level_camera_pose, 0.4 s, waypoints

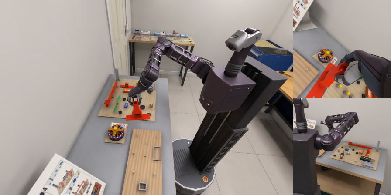R -41 551 563, 10 99 -7, -100 10 0, 26, tips 13 19 104, 20 58 105, 5 58 105, -8 35 48, -18 35 43. Base. Camera 1614, 3 66 75, 100 -4 0
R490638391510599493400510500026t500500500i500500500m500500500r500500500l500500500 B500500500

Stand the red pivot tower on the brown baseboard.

R504645370501600497400502505012t502517496i499491498m500492497
